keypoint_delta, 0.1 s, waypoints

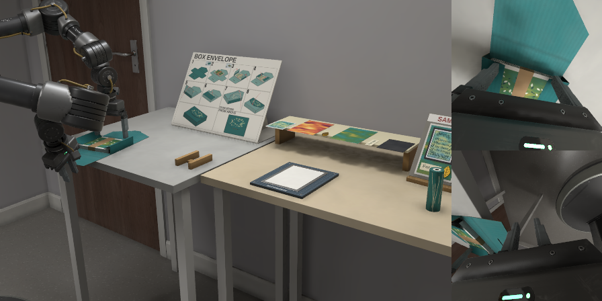R -506 592 1542, 5 89 45, -44 42 -79, 30. L -425 541 1799, 1 100 3, 91 1 -40, 110. Base. Camera 576, -1 33 95, 100 3 0

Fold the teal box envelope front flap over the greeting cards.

R500499500500500500500500500 L498503501509498498500502501 B500500499
